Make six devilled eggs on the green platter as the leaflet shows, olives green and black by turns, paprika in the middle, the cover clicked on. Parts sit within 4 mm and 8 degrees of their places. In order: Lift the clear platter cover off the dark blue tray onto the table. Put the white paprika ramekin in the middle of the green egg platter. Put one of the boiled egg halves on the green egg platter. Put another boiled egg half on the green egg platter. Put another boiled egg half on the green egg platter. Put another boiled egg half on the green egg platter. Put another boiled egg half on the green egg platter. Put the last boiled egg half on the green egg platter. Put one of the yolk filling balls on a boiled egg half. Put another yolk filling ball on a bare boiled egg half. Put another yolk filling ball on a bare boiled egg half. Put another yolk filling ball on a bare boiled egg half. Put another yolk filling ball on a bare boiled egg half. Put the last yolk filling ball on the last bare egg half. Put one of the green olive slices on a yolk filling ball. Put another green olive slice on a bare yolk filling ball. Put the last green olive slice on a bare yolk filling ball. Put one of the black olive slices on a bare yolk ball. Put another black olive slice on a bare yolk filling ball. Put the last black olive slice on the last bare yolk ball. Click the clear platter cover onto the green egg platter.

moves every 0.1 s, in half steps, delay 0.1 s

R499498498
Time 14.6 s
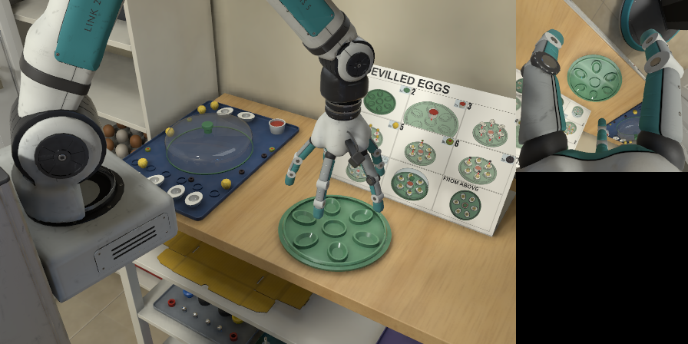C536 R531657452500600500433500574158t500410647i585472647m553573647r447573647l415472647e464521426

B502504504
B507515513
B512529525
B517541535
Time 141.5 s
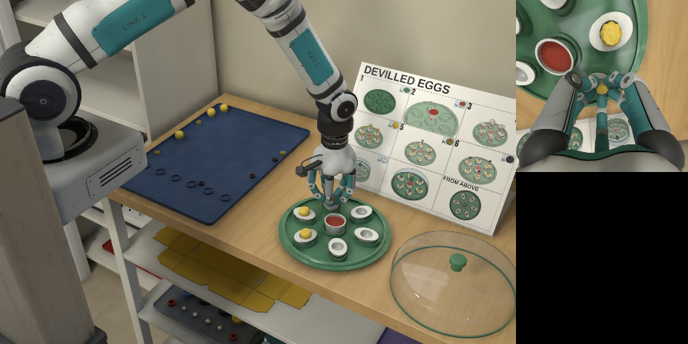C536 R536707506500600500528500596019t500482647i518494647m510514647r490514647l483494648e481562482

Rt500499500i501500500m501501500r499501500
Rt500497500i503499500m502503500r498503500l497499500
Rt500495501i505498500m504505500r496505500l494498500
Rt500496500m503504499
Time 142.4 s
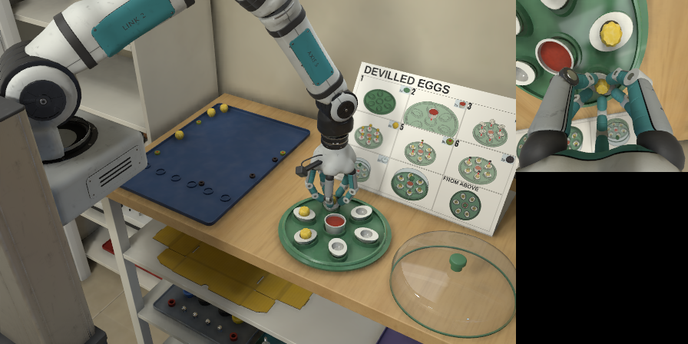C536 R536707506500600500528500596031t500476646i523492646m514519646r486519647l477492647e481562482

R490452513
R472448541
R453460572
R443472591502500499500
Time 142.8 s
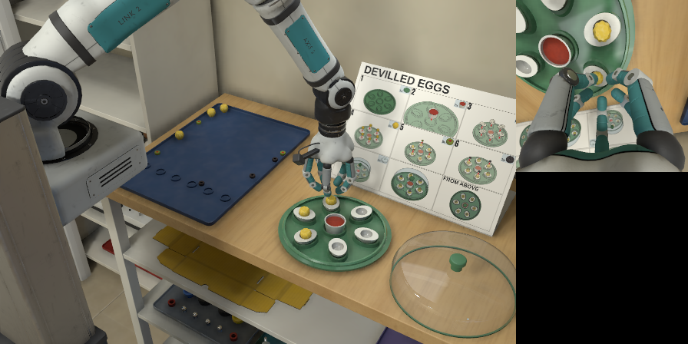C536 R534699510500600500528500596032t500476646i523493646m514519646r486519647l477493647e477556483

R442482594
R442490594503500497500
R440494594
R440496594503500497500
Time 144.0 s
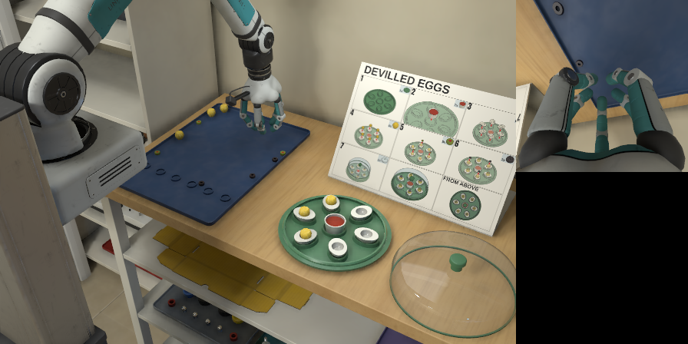C536 R497695574506600505527494596032t500476646i523493646m514519646r486519647l477493647e453558514

R444498593504500499500
R442498594506500498500
R441498592
R443498591503500497500
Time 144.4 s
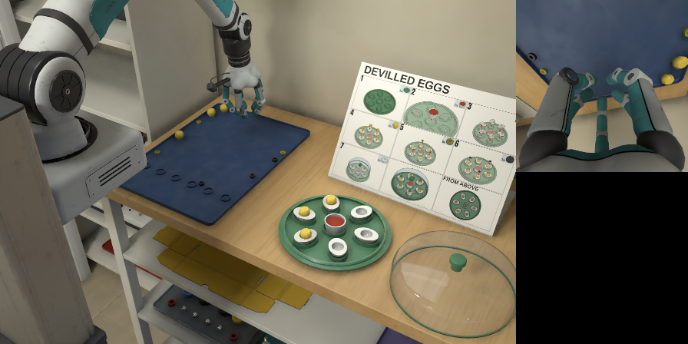C536 R484695595508599507528491596032t500476646i523493646m514519646r486519647l477493647e444564522

R444498593503500497500
R444498593503500497500
R446500588504500499500
R456506572
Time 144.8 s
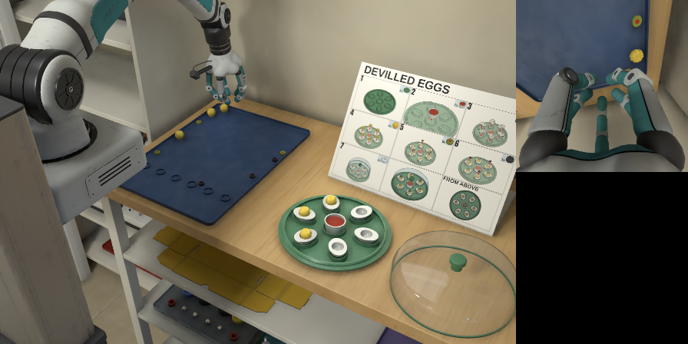C536 R472695616510599508528490596032t500476646i523493646m514519646r486519647l477493647e437576530

R470510548
R485506523
hold
hold
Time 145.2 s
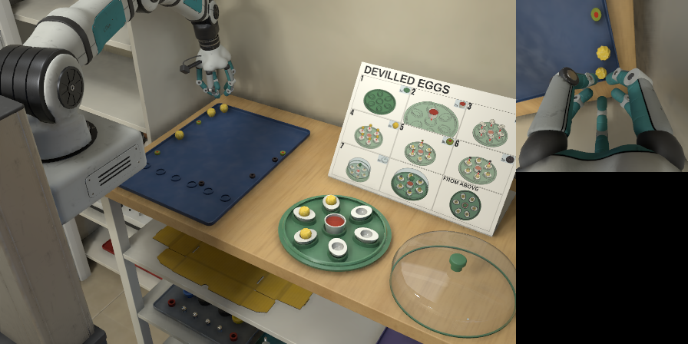C536 R465697628510599509528489595032t500476646i523493646m514519646r486519647l477493647e433589534

R500498497
hold
hold
hold
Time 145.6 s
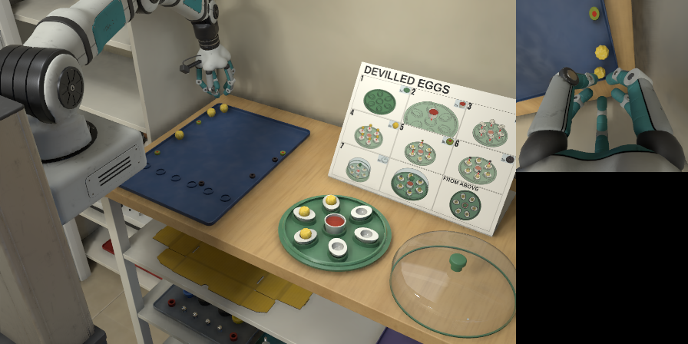C536 R465697628510599509527488595032t500476646i523493646m514519646r486519647l477493647e433589534

hold
R503498495
hold
R502496493
hold
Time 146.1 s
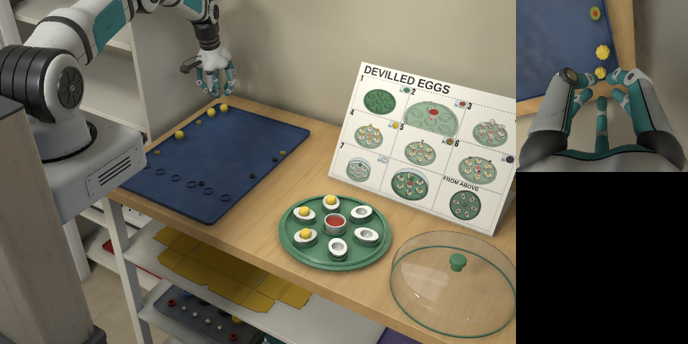C536 R465697628510599509528488595032t500476646i523493646m514519646r486519647l477493647e433589534

R500496497
hold
R504514499
R511544504
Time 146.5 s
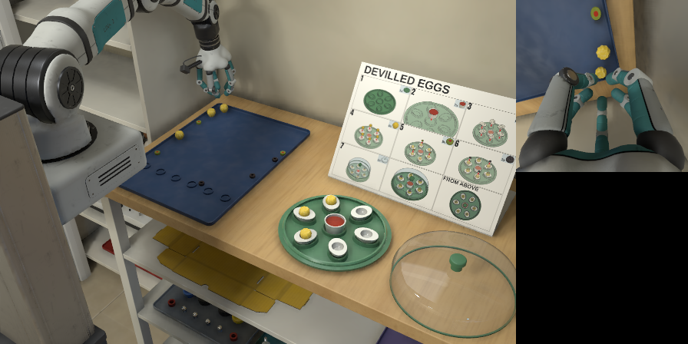C536 R465697628510599509527488595032t500476646i523493646m514519646r486519647l477493647e433588534

R513562503
R507558499
R503538497
hold
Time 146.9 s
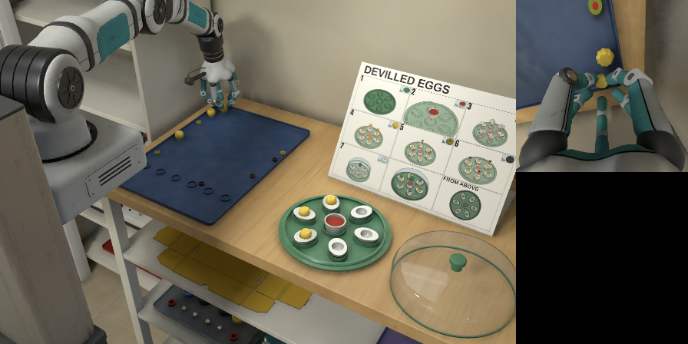C536 R467708629510599509528489595032t500476646i523493646m514519646r486519647l477493647e434602535

R499500496
hold
Rt500503500i497501500m498498500r502497500l504501500
Rt500504500i496501500m497497500r503496500l505502500
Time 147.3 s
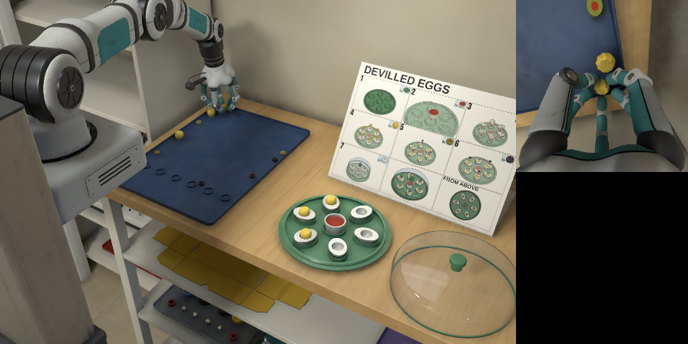C536 R467711629510599509527488595032t500476646i523493646m514519646r486519647l477493647e434604535

Rt500504500m497497500r503496500l506502500
Rt500504500i496502500m497496500r503495499l506502499
Rt500504500i496502500m497496500r503495499l506502499
Rt500504500i495502500m497496500r503496500l506502499
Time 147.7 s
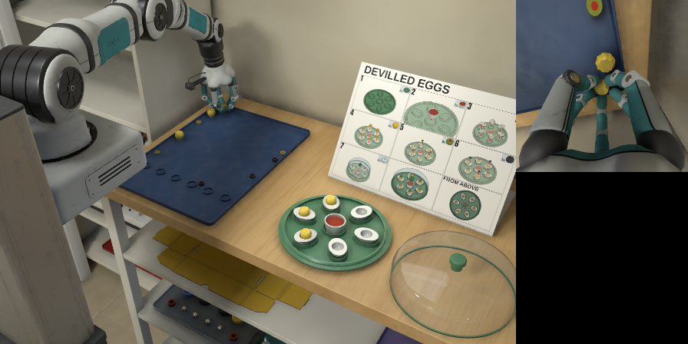C536 R467711629510599509527488595023t500481646i519494647m512516646r489515647l483494647e434604535

Rt500501500i498500499m499499499r501499499l502501499
Rt500503498i495501497m497496497r503496497l505502497
hold
Rm498496498
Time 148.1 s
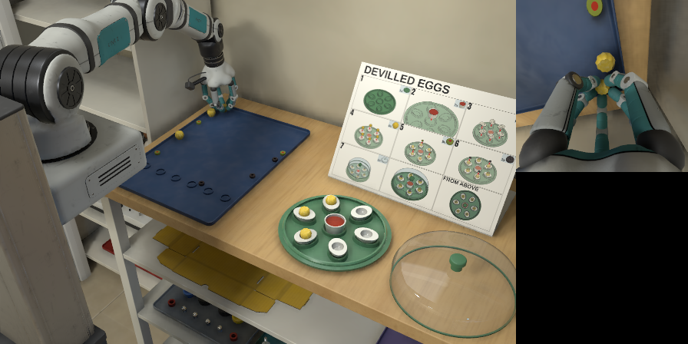C536 R467710629510599509527488595020t500482647i518494647m511515647r490514647l484495647e434604535

Rt500502499
Rm498497498r502497498l505501497
Ri495502498
R502488496
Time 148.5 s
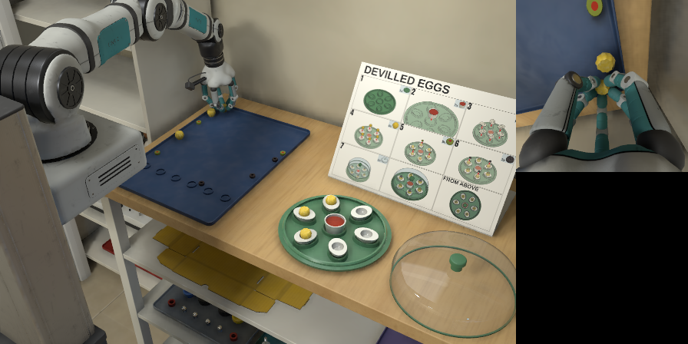C536 R467711629510599509527488595019t500482646i518494647m511515646r490514646l484495647e434604535

R502470496
R512456483
R527450457
R542454434
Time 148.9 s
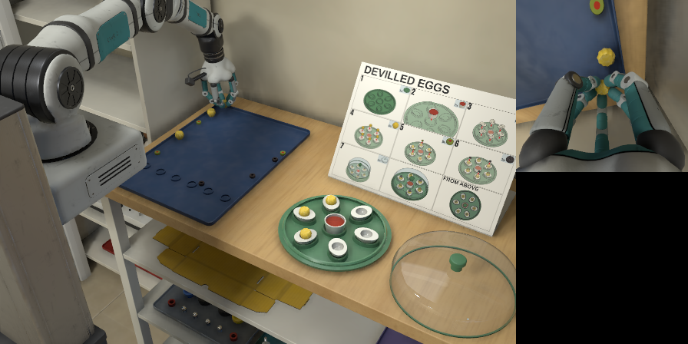C536 R468706628510599510527488595019t500482646i518494647m511515646r490514646l484495646e434597535

R551464417
R556478410498500501500
R559486408
R560490406
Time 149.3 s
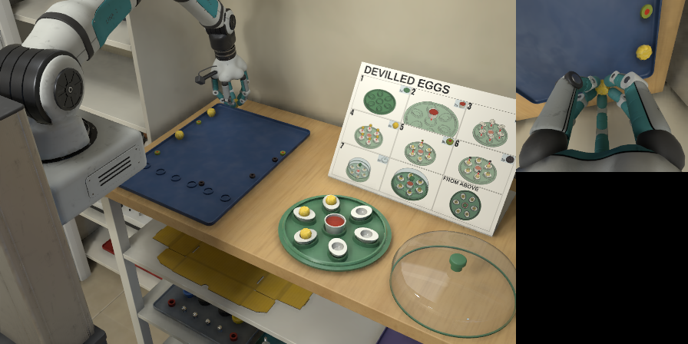C536 R478698612510599510527488595019t500482646i518494647m511515646r490514646l484495646e440576529

R560492406496500501500
R560496406
R559498408498500501500
R559498408498500501500
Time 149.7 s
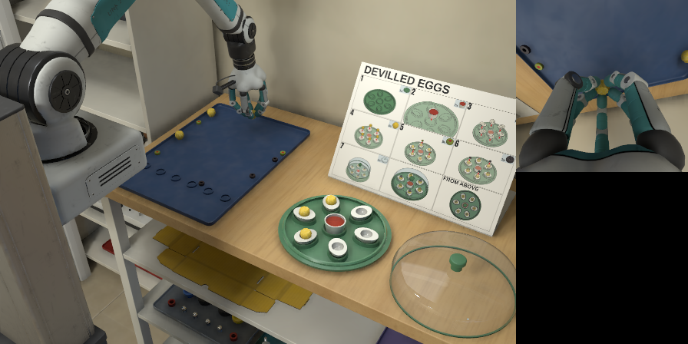C536 R491697591509599508527490596019t500482646i518494647m511515646r490514646l484495646e448566521

R559498405
R560498406498500501500
R560498406498500501500
R560498406
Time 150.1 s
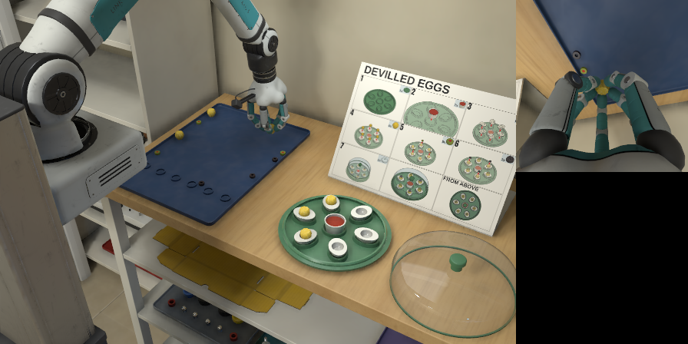C536 R504697571508599508527490596019t500482646i518494647m511515646r490514646l484495646e456559512

R559498408498500501500
R559498408
R559498408498500501500
R560498406
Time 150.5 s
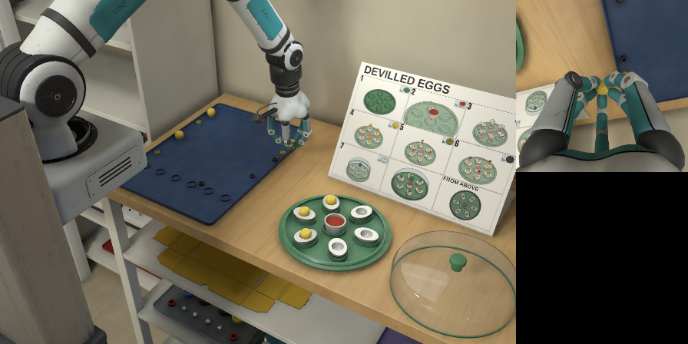C536 R517697551507599507527491596019t500482646i518494647m511515646r490514646l484495646e464556502

R559498408497500500500
R559498408
R559498408498500501500
R559498408
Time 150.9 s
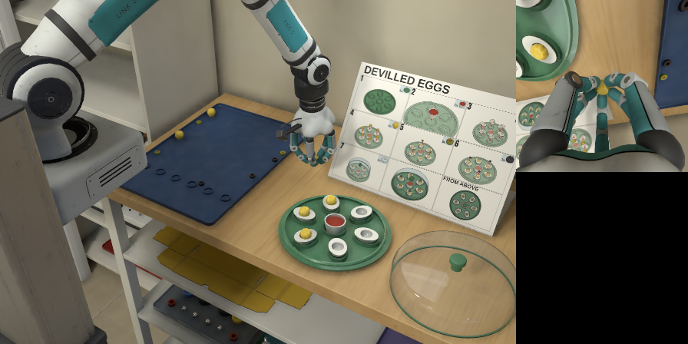C536 R530697531507600506527492596019t500482646i518494647m511515646r490514646l484495646e472555492

R559498408498502501500
R559498408
R557500409497500500500
R551504417
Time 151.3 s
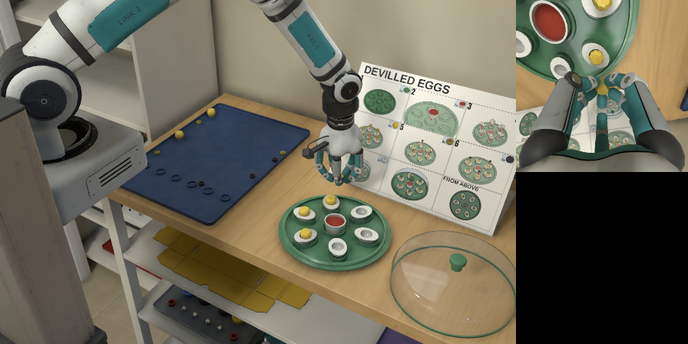C536 R543697511505600506528493596019t500482646i518494647m511515646r490514646l484495646e479557481

R539508434
R526508456i494502497r501497499l504501499
R512504480
hold
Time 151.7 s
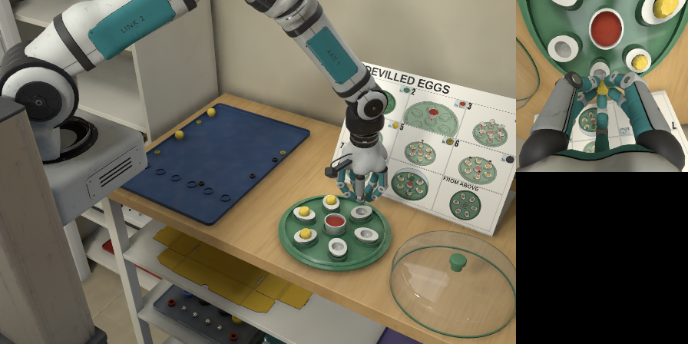C536 R552699496505600505528494596019t500482646i518494647m511515646r490514646l484495647e483561473

hold
Rt500503498i495502497m499497499l505502497
R497498500
hold
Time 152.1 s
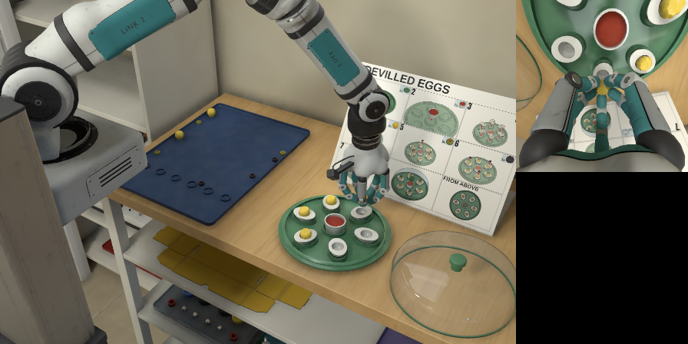C536 R553699495505600505528494596019t500482646i518494647m510515646r489514646l484495647e484561473

R494498502
hold
hold
R497502500
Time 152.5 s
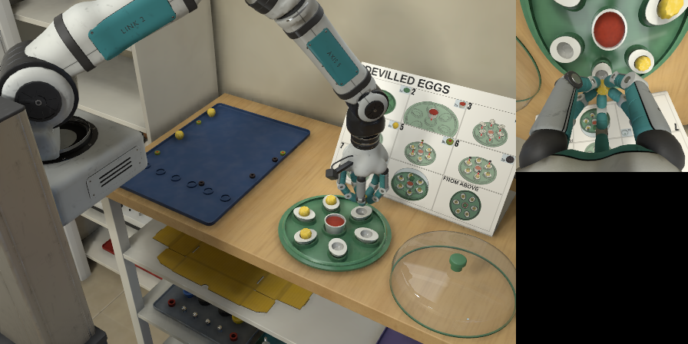C536 R552699496505600505528494596019t500483646i518495646m510515646r489514647l484495647e483561473

R500518500
R500534500
R499534498t500502499i495501498r503497498
R497524500i496501498r502497498l503501498
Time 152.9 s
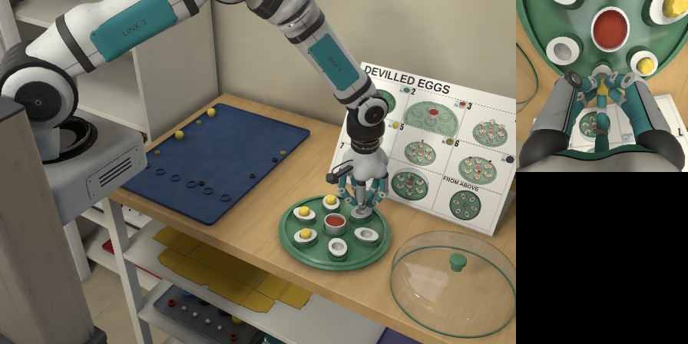C536 R553703496505600505528494596019t500483646i518495646m510515646r489514647l484495647e485564474

R497510500t500501500i499500500m499499500r501499500l501500500
Rt500499500i501500500m500501500r499500500l499500500
Rr499501500
R499498498t500499500m501501500l499500500
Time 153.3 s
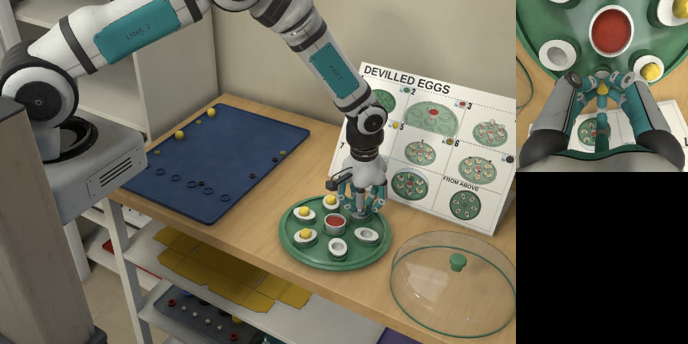C536 R552707496505600505528494596020t500482646i518494647m511516647r489514647l483495647e486566474

Rt500499500i501500500m501501500r499501500
Rt500497500i503499500m502503500r498503500l497499500
Rt500497500i504499500m502503500r498503500l496499500
hold
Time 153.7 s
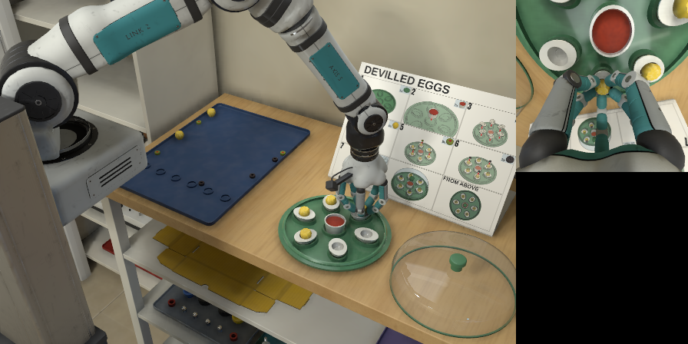C536 R552707496505600505528494596024t500480646i520494646m512517647r488516647l482495647e486566474

Rl498499500
hold
hold
R494474502
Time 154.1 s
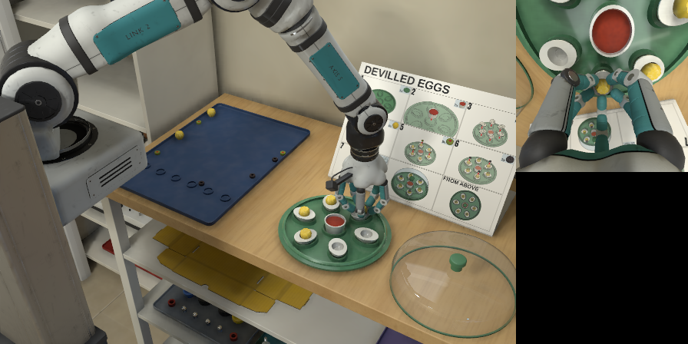C536 R552707496505600505528494596029t500478646i523493646m513519647r487518647l479493647e486566474

R486452509
R462446529500502500500t500499500m501500500r499501500l498499500
R435454551500502503500t500498500
R420466563500504503500i500499500
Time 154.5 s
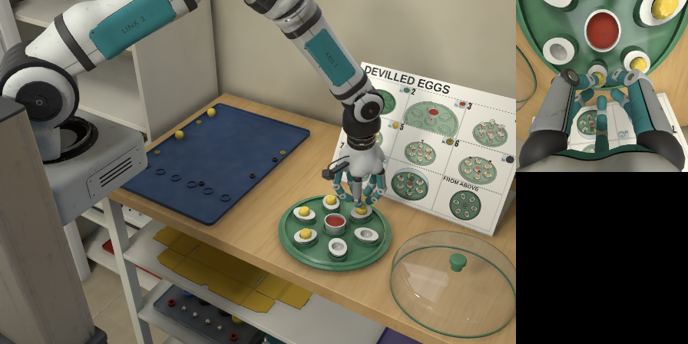C536 R549699499505600505528494596029t500478646i523493646m513519647r486518647l479493647e482559475

R415480567501506504500r500501500
R415488567499508506500
R415492567499510506500
R415494567502510506500t500500501
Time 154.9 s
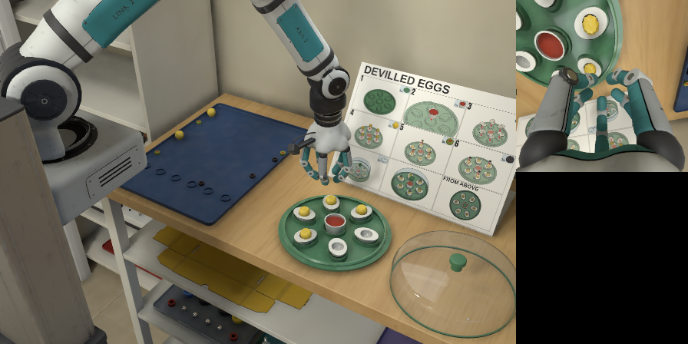C536 R531694514503600504533495594031t500476646i523493646m514519647r486519647l477492647e473551483

R415498567502510506500
R415498567501510507500
R415498567499510506500
R415498567499508506500
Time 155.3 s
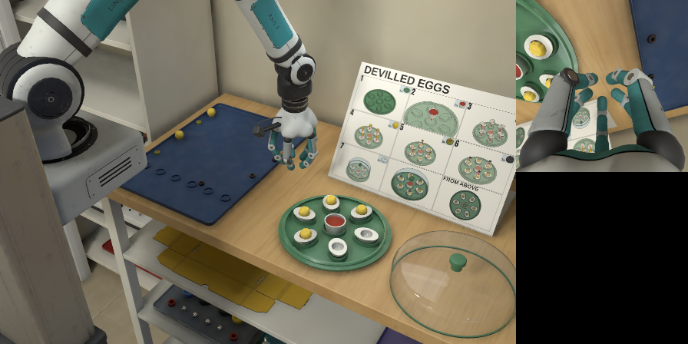C536 R513694529499600504540496591031t500476647i523492646m514519647r486519647l477492647e466548492

R415498567501508507500
R415498567501510507500
R415498567501510504500
R415498567501510504500
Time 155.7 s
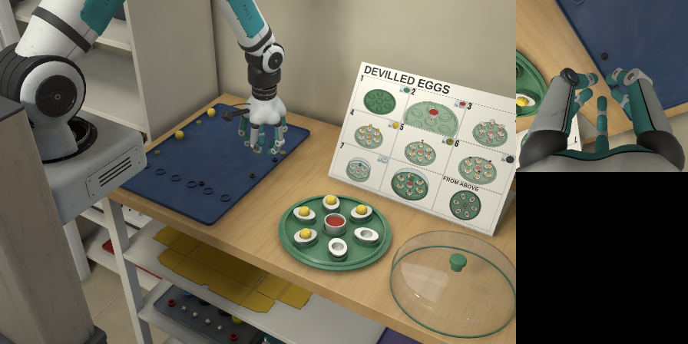C536 R495694544496600504547499588031t500476647i523492646m514519647r486519647l477492647e457547501

R417498566501510507500
R418498567501510507500
R418498567499510506500
R417498566499508506500
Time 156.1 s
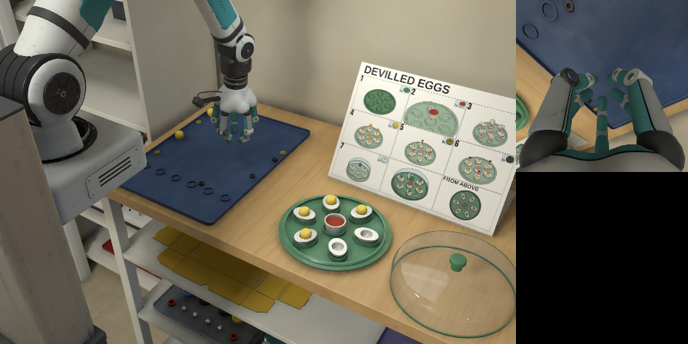C536 R476694560492600504554501584031t500476647i523492646m514519647r486519647l477492647e448548509

R417498566501508507500
R418498567501510507500
R417498566499508506500
R417500566501506504500
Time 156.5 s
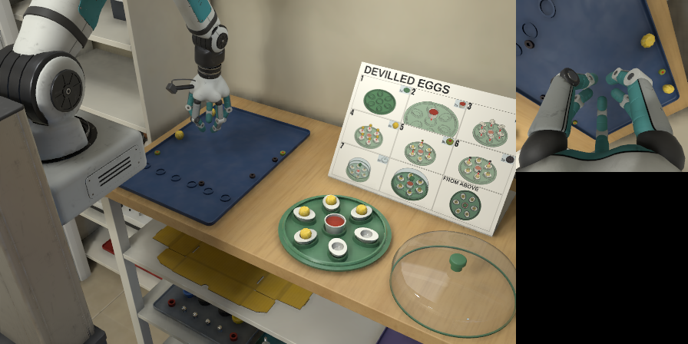C536 R458694575489599504559504580031t500476647i523492646m514519647r486519647l477492647e439550516

R420502563
R437506549501502502500
R455510534
R479506515
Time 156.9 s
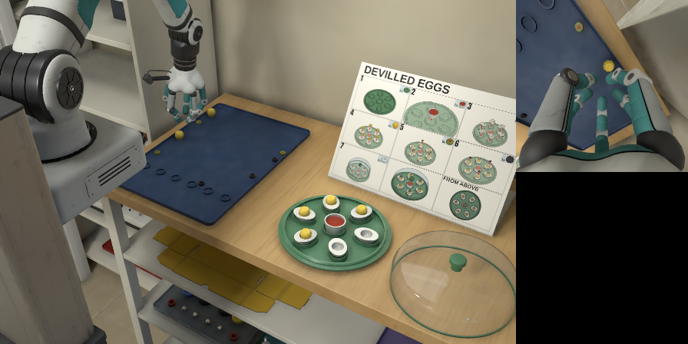C536 R441695589487599504562505578031t500476647i523492646m514519647r486519647l477492647e430555523

R494500502
hold
hold
hold
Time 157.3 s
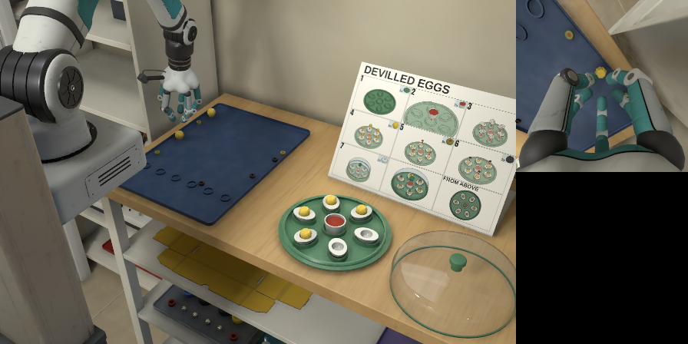C536 R438696592487599504562505578031t500476647i523492646m514519647r486519647l477492647e428556524

hold
R503498497
R505496496
hold
hold
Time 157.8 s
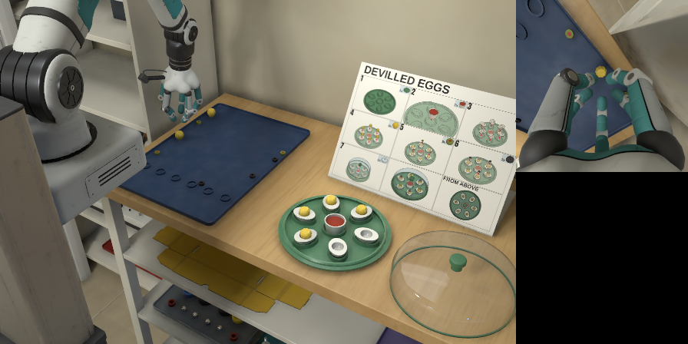C536 R439696592487599504562505578031t500476647i523492646m514519647r486519647l477492647e429556524

hold
R495518497
R490538498
R489552499
R493554501
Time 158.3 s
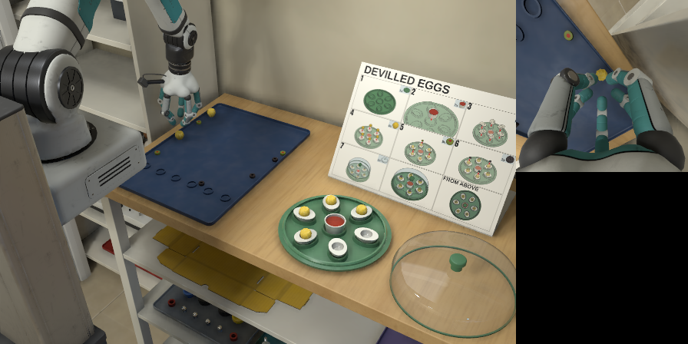C536 R438700591487599504562505578031t500476647i523492646m514519647r486519647l477492647e428559526

R496546498
R499530496
R500514497
R500502497
